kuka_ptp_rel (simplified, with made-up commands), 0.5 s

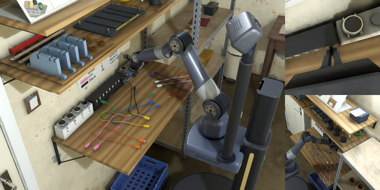R joints 12 47 72 10 34 -19, 680 -114 969, 48 0 -88, -1 -100 0, 11. Torso joints 528. Base. Camera -216 1256 2085, 39 -69 -60, -88 -48 -1

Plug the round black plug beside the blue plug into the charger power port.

PTP_REL {A1 -0.01, A2 -0.17, A3 0.41, A4 -0.07, A5 -0.48, A6 0.10}
GRIP(25.9)
